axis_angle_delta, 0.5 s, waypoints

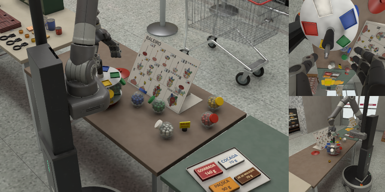R 326 332 289, 17 -32 -93, 94 34 5, 110, tips 0 -72 177, 30 63 178, 0 61 178, -30 61 178. Base. Camera -460 -1587 1493, 38 72 -58, 88 -47 -1

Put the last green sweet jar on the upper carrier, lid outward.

position: 8.2 -9.5 -5.1; rotation: 0.33 0.21 0.92 22.3; gripper: 9.5; thumb: 0.0 1.0 -0.1; index: 0.0 -0.9 0.0; middle: 0.0 -0.8 0.0; ring: 0.0 -0.7 0.0
base: 0.0 0.0 0.0
